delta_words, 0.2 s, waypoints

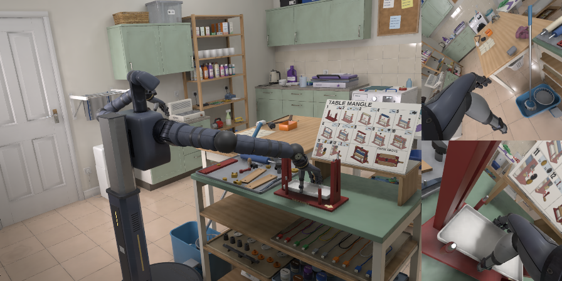R 392 650 1454, 3 100 -5, 74 1 68, 94, tips 14 -8 124, 21 101 125, 4 101 125, -12 101 122, -28 96 106. L -360 400 2192, 0 100 1, -72 0 -70, 96, tips 15 12 123, 21 -106 124, 4 -106 125, -13 -107 122, -28 -104 102. Base. Camera 701, -2 26 97, 100 8 0

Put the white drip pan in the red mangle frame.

R down 15 tipaway 0 close 15t499532503i499482502m500491500r500495501l500500500 L right 0 B500500500
